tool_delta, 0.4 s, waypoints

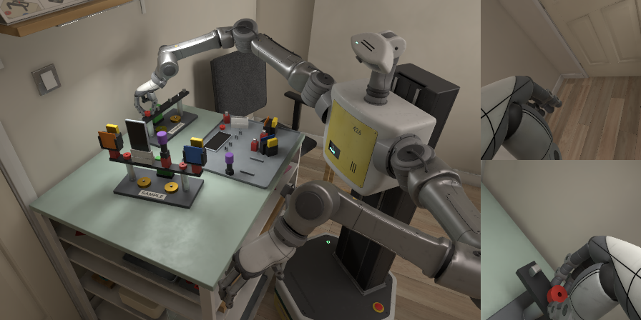R -393 731 1289, 0 100 -1, -100 0 8, 18, tips 16 34 134, 26 68 135, 6 68 135, -11 46 61. L 27 638 415, 0 100 0, 93 0 38, 104, tips 9 10 133, 25 -112 135, 6 -113 135, -11 -113 131. Base. Camera 872, 0 61 79, 100 0 0

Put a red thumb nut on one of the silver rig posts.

R501500500501498583486t498517494i498492498m501491497r500499500 L500500500 B501500500
